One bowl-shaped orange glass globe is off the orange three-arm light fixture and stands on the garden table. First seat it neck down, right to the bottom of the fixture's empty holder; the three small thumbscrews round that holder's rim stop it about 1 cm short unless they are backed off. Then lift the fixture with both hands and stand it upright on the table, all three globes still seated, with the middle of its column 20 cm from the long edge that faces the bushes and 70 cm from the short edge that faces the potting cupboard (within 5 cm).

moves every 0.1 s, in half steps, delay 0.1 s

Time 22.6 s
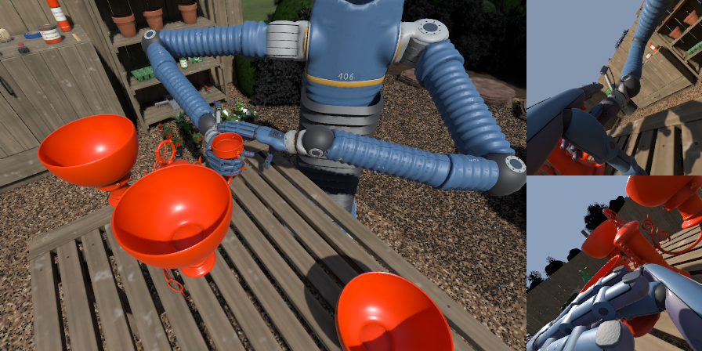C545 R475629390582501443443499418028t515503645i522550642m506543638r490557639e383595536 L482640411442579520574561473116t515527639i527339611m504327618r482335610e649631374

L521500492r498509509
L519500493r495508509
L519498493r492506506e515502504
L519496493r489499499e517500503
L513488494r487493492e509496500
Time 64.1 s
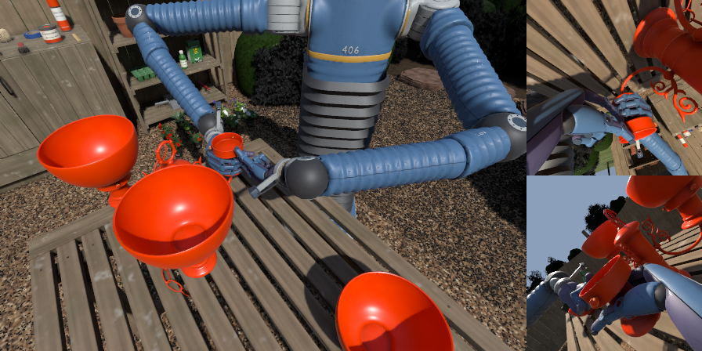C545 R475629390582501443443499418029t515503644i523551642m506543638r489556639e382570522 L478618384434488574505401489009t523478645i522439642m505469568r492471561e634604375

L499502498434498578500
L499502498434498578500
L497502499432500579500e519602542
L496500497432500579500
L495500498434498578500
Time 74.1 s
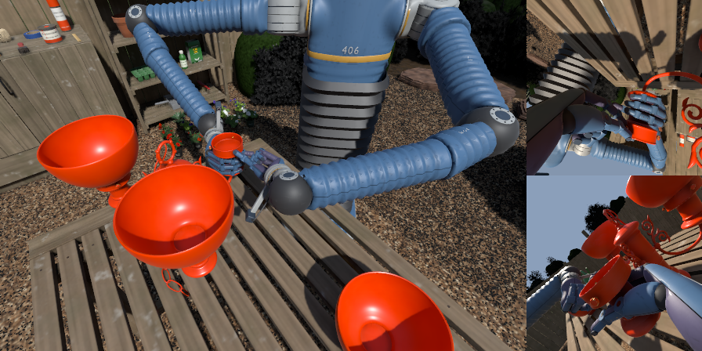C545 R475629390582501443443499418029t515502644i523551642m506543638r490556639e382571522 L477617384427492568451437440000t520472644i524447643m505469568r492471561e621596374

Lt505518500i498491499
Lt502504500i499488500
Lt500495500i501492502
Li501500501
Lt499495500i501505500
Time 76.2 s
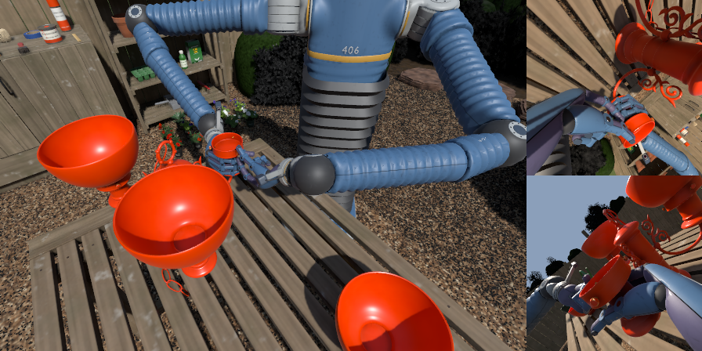C545 R475629390582501443443499418029t515502644i523551642m506543638r489556638e382570522 L478619384437488577526404507009t523478645i523439643m505469568r492471561e639612378

L497502499434500578500e519600542
L496502497434500578500
L495500498434498578500
L495498498436498577500
L497498499438500573500
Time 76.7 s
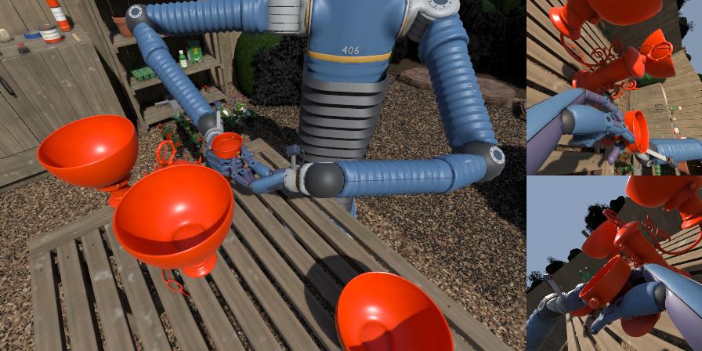C545 R475629390582500443443499418028t515504645i523551643m506543638r489556638e382571522 L477620383443496582577461552009t523478645i523439643m505469568r492471561e639641392

L497496499440500572500e429622596
L496494497442500572500
L497492499440500572500
L497492499439500575500
L500494500438502573500e402530558
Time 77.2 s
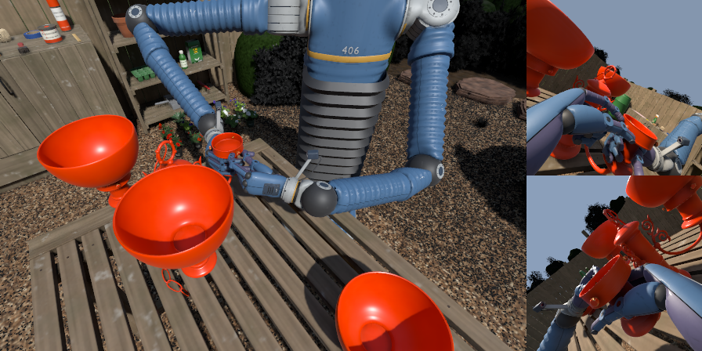C545 R475629390582500443443499418028t515504645i523551643m506543638r489556638e382571522 L476620382442507581575543550009t523478645i523439643m505469568r492471561e617667416

L500492500439502571500e436490507
Ri498489496r500498500 L502488499439502571500e464462469
L503490501438500573500e473448451
L504488503436500574500e478434437
L504488503435500575500e478420428
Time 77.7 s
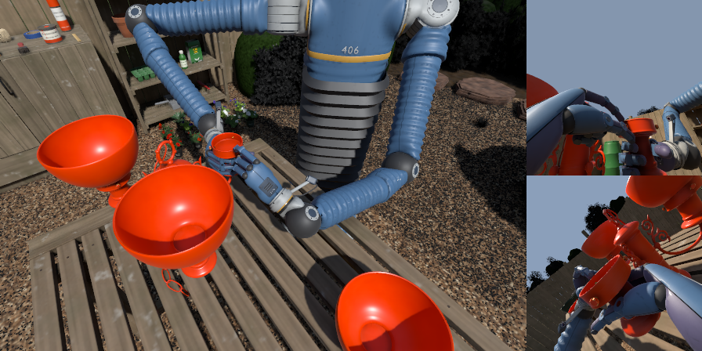C545 R475629390582501443443499418028t515504645i523551642m506543638r490557639e382570522 L475619381436512576527596508009t523478645i523439643m505469568r492471561e608658410

L504490503433502576500e479406423
L504490504431502577500e481396422
L505490506429500578500e481398431
L506492508429500578500e482404442
L506494508430500575500e479424459
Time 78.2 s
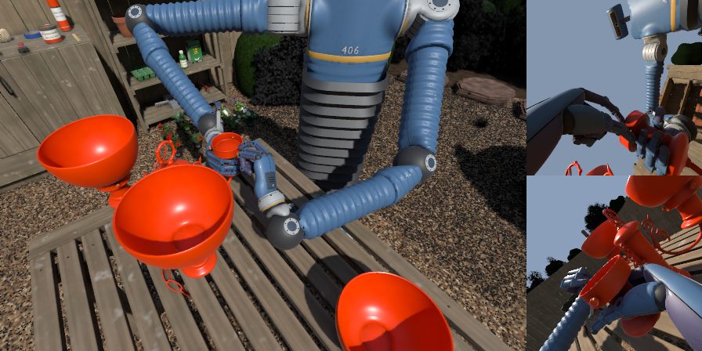C545 R475629390582501443443499418028t515504645i523551642m506543638r490557639e382570522 L475617382428509569462578451009t523478645i523439643m505469568r492471561e606635392

L506494508430500575500e483440470
L506496508434502573500e488458481
L506496508445502559500i499500499e492474488
L505498506461500542500e495488494
L502496504479500521500e495492498
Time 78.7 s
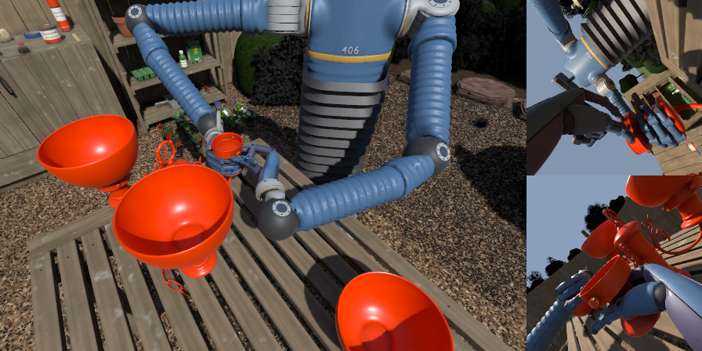C545 R475629390582501443443499418028t515504645i523551642m506543638r490557639e382570522 L476616383425501566434509425009t523478645i523439642m505469568r492471561e606626387

hold
hold
L503496501500500500500i501500501
Lt500498500i501501501
Lt499494500i501509501
Li501509501
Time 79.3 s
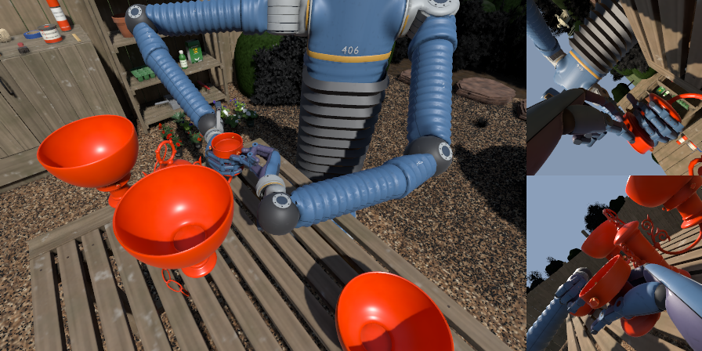C545 R475629390582500443443499418028t515504645i523551642m506543638r490557639e382570522 L476616383425500566434500425008t523477645i523439643m505469568r492471561e606626387

Li502510501
Lt500498500i501510500
Li499510499
Li496512496
Lt500498500i495513494
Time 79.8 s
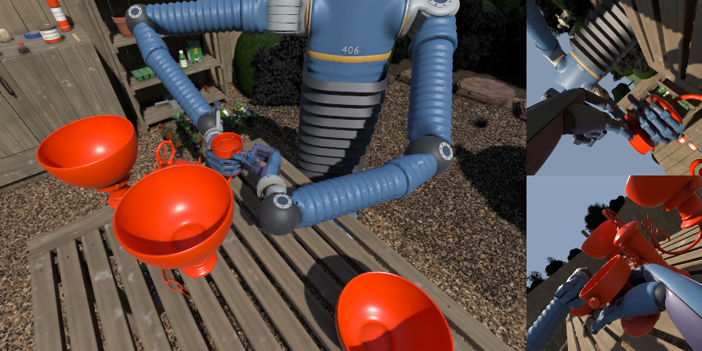C545 R475629390582500443443499418028t515504645i523551642m506543638r490557639e382570522 L477616383425500566434500425000t522473645i525451644m505469568r492471561e606626387

Lt501496500i495508496
Lt501494500i496504497
Lt502492499i497500498
Lt501491499i499497499
Lt501491499i501498498
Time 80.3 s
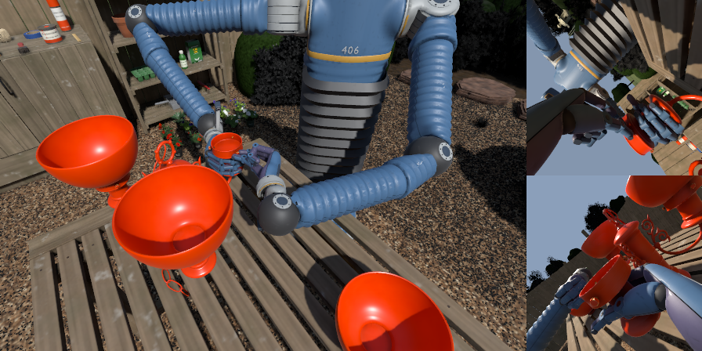C545 R475629390583501444444499417028t515504645i523551642m506543638r490557639e382570522 L476616383425500566434501425000t524470644i521448643m505469568r492471561e606626387

Lt499493499i503502497
hold
L502496504505500493500t497506501i501508500
L504494503516500483500t495509501i499509500
L501494502529500468500t495511501
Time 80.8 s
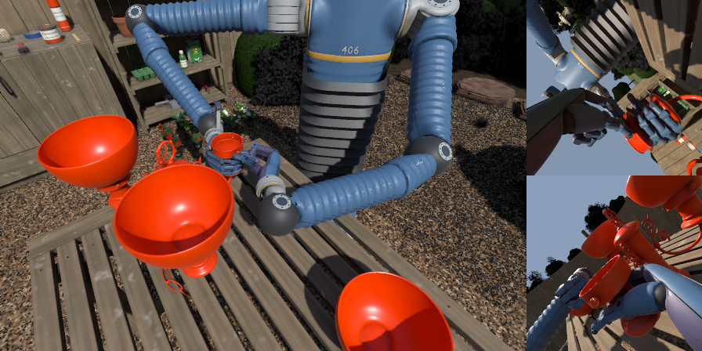C545 R475629390582500443443499418028t515504645i523551642m506543638r490557639e382570522 L476616383425501566434505425000t523471644i525449643m505469568r492471561e605626387

L497496499540500455500t497506500i496510498e485504505
L496496497547500450500t501498500i495509497
L496496497547500447500t503494500i495509496
L495496498547498447500i497506496e490534521
L494498496547498447500t502496499i499502497e494544528
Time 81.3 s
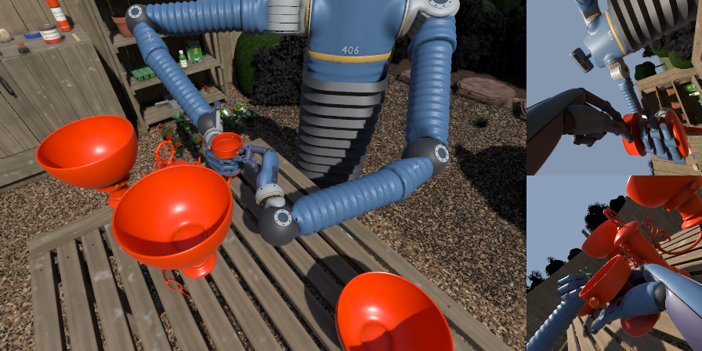C545 R475629390583501444444499417028t515504645i523551642m506543638r490557639e382570522 L476616383427508568449561439000t522474645i521451643m505470568r492471561e606630390

L496500496547498447500t501496499i502500498e496552533
L496500497547500447500t501495499i503501497e496558538
L497500499547500447500t500498500i502505497e498566546
L499502498548498449500i501507497e504564543
L500500500547498450500t500502500i499510497e509560545
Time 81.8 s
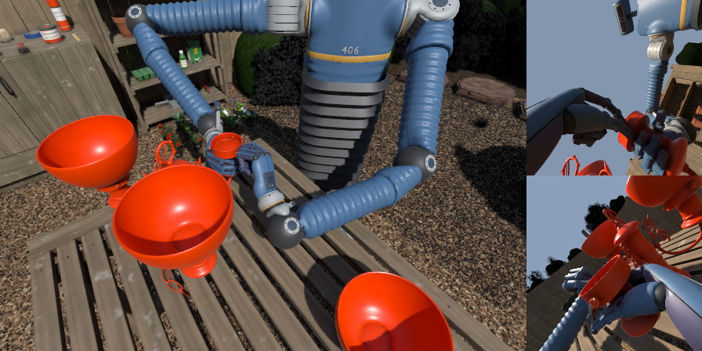C545 R475629390583501444444499417028t515504645i523551642m506543638r490557639e382570522 L475617382432512573488596473000t523470644i525449642m505469568r492471561e607645399

L500502500546498448500t500503500i497510498e506560548
L500502500547498447500t500503500i495508500e511554544
L500504500547498447500i495508500
L498506501547498447500t499500500i495509499
L496508502547498447500t500499500i496509496e543512501
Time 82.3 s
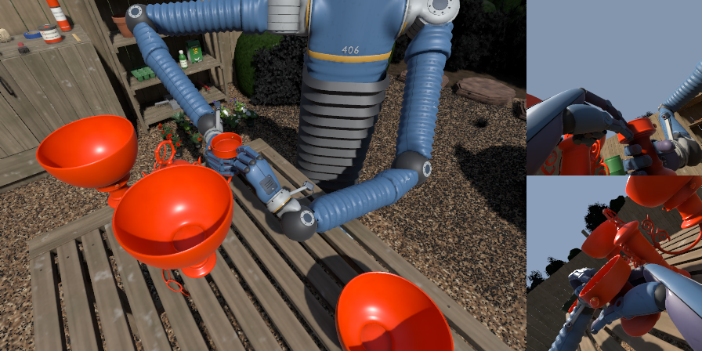C545 R475629390583500444444499417028t515504645i523551642m506543638r490557639e382570522 L475618381438511578534593514000t523473644i523451644m505469568r492471561e615656406

L497510504546498448500i497506496e546506497
L499510507545500446500i500501498e555488481
L502506508545500446500i503500498e566466462
L504506507545498446500i503500498e565454456
L506504508545498446500i503502497e558448455
